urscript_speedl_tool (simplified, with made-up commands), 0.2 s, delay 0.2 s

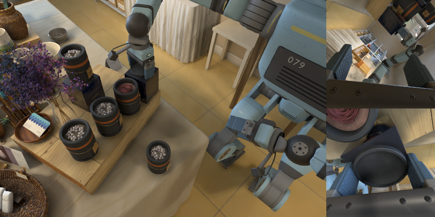R -72 529 624, 0 100 0, -67 0 75, 86. L 240 535 360, -69 37 63, -59 -79 -19, 94. Camera 1515, 2 78 63, 100 -2 0

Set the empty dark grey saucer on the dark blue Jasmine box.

right: speedl(in_tool([0.000, 0.000, 0.000, 0.00, 0.00, 0.00]), a=5)
right: rq_move(0)
left: speedl(in_tool([0.000, 0.000, 0.000, 0.00, 0.00, 0.00]), a=5)
left: rq_move(0)
